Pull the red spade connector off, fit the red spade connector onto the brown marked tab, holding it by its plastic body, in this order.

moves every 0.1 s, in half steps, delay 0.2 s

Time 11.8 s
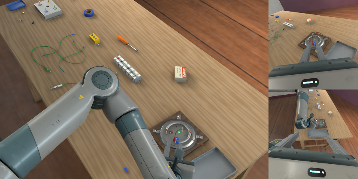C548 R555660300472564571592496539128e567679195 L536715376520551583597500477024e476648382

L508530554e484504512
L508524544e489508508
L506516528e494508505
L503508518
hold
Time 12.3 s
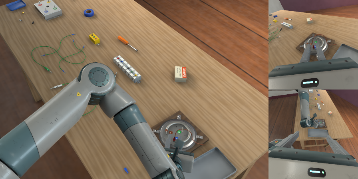C548 R555660300472564571592496539128e567679195 L538720387519551584597500477024e473646385

hold
hold
L497498500500500500493
hold
hold
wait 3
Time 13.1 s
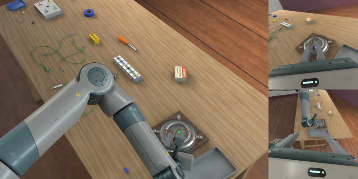C548 R555660300472564571592496539128e567679195 L539721389520552583597500477024e472647385

L499498498500500500483
hold
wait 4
L497492500
L497486500
L497480500
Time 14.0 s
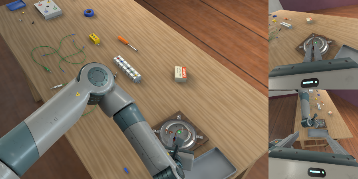C548 R555660300472564571592496539128e567679195 L539721389520552583597500477008e472647385

L497474500
L499470498
L499468498
L499472498
L499490498
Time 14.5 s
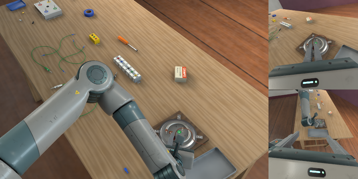C548 R555660300472564571592496539128e567679195 L539718389519552583597500477008e471645386

hold
hold
L499498498
hold
hold
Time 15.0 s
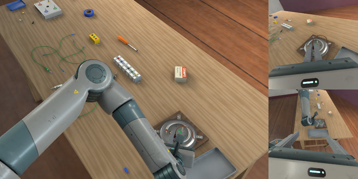C548 R555660300472564571592496539128e567679195 L539717389519552583597500477008e471644386

hold
hold
hold
L497494500500508500500
L497492502500516500500
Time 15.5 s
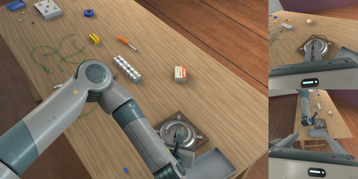C548 R555660300472564571592496539128e567679195 L539717389520552583597500477008e471644386

L495490506500528500500
L493490508500538500500
L494490509500546500500
L493492508500548500500
L495494506500550500500e405494546
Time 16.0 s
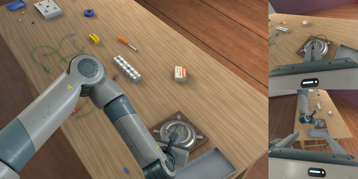C548 R555660300472564571592496539128e567679195 L538716390532552579593500462008e465642389

L495494506499550498500e390512547
L495496506499550498500e385514546
L492498506500550500500e375526543
L492496506500550500500e373526537
L492500506500550500500e375522530
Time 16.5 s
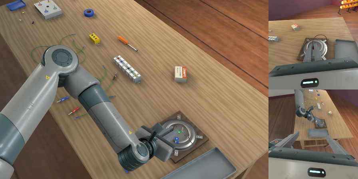C548 R555660300472564571592496539128e567679195 L538715392559552562573500431008e441642400

L494498505499550498500e384514521
L494498505499550498500e394506514
L494500505499550498500e396512510
L494500505500552500500e402516505
L492502506502552499500e414514502
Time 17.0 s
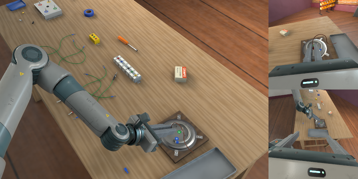C548 R555660300472564571592496539128e567679195 L536716393576552539546500411008e418645405

L492500506500550497500
L492500506499550498500
L491502504499550498500
L492500503500546500500
L492500503500540500500
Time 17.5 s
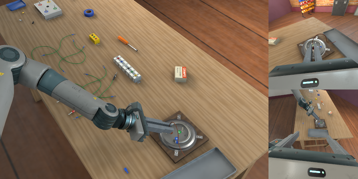C548 R555660300472564571592496539128e567679195 L535717394584552513516500401008e404646405

L494498502500532500500
L496498501500524500500
L497498500500516500500
L497498500500510500500
L497498500500506500500
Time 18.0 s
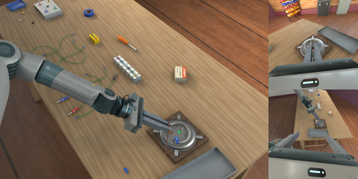C548 R555660300472564571592496539128e567679195 L534717395585552492491500400008e402641404

hold
hold
L499496498
hold
hold
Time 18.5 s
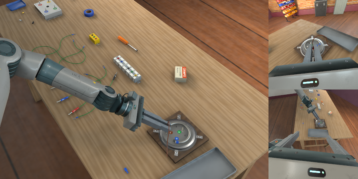C548 R555660300472564571592496539128e567679195 L534718396585552489488500401008e403639404

hold
hold
L499496496
L501496494
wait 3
L499500498
L499504498
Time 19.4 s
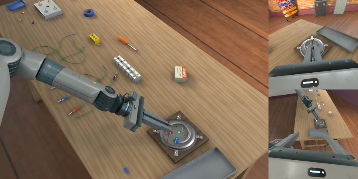C548 R555660300472564571592496539128e567679195 L534717395585552489488500401008e403639404

L499504498503502500500
hold
hold
L499498496500500500500
hold
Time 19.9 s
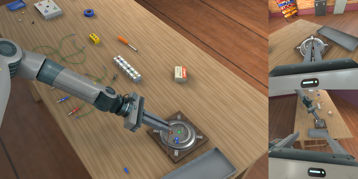C548 R555660300472564571592496539128e567679195 L534718395585552489487500401008e403639404

hold
L499498498
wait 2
L499500498
L497502500500498500500
L497504500
L497504500
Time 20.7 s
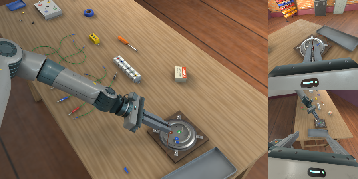C548 R555660300472564571592496539128e567679195 L534719395585552489487500401008e403640404

L499506498
L497508500
L497510500
L497510500
L497510500
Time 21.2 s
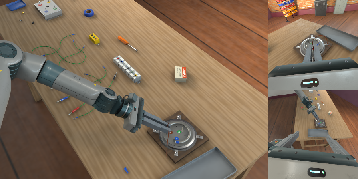C548 R555660300472564571592496539128e567679195 L534720395585552490488500401008e403641404

hold
hold
hold
L497516500
L496520498
L496524498
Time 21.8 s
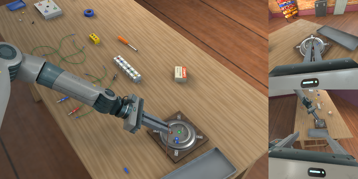C548 R555660300472564571592496539128e567679195 L534720395586551490488500401008e403643405

L496526498
L496528498
L496528498
hold
hold
